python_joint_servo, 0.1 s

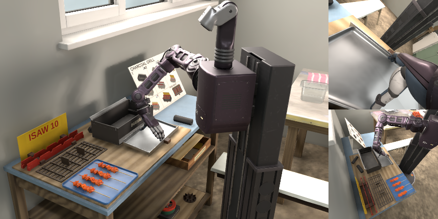R joints 60 90 -105 99 109 -64 -136, 223 -412 24, 10 -9 -99, -68 73 -14, 81, tips 5 -20 96, 17 108 91, 3 110 92, -11 112 87, -26 105 70. Torso joints 687. Base. Camera 489 1067 844, -20 -89 -41, -98 21 2
arm.servo_j([1.054, 1.565, -1.826, 1.733, 1.903, -1.124, -2.379])
arm.gripper.move(0.081)
arm.move_thumb(0.005, -0.020, 0.096)
arm.move_index(0.017, 0.108, 0.091)
arm.move_middle(0.003, 0.110, 0.092)
arm.move_ring(-0.011, 0.112, 0.087)
arm.move_little(-0.026, 0.105, 0.070)
torso.move(0.687)
base.move(0.000, 0.000, 0.000)

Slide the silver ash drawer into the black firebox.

arm.servo_j([1.060, 1.545, -1.814, 1.667, 1.936, -1.153, -2.419])
arm.move_thumb(0.012, -0.049, 0.065)
arm.move_index(0.018, 0.123, 0.077)
arm.move_middle(0.004, 0.127, 0.079)
arm.move_ring(-0.011, 0.117, 0.082)
